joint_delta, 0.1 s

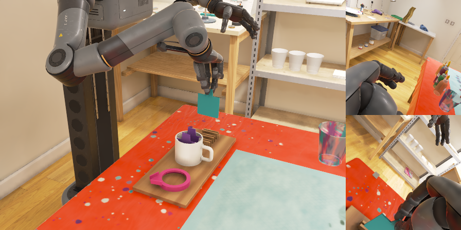R joints 14 45 -4 116 83 -90 -56, 501 -222 185, 13 5 -99, 2 100 5, 0, tips 17 39 123, 24 54 125, 6 53 124, -13 41 58. L joints 8 65 -12 143 -152 62 -62, 481 107 283, 47 -69 -56, -81 -58 4, 96, tips 17 13 122, 29 -106 123, 6 -107 125, -18 -107 121. Torso joints 649. Base. Camera 853 -1152 587, -40 80 -44, 89 45 1

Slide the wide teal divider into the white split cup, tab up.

R501521541495538472493500t502518492i499489496m500490495r500500500 L501499499501499502500500 B500500500
